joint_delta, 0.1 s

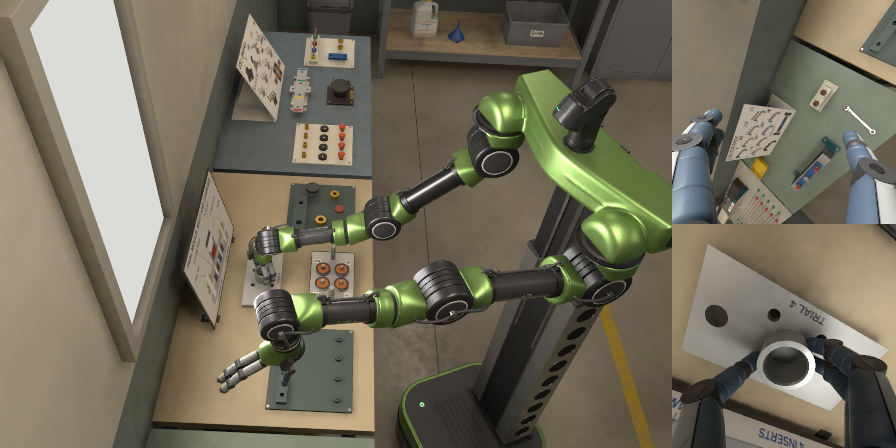R joints 18 40 40 -38 -63 -107, 670 -475 890, 0 0 -100, -21 98 0, 45, tips 0 -31 145, 12 31 146, -12 31 147. L joints -4 93 12 3 -115 4, 848 158 1351, 49 -3 -87, -87 -1 -49, 126, tips 0 75 145, 12 -74 147, -12 -74 147. Torso joints 737. Base. Camera 972 828 2561, -27 -63 -73, -93 35 4

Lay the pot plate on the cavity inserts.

R499489541506479482485t500524492i500480495m500479495 L501489524501486500500 B500500500
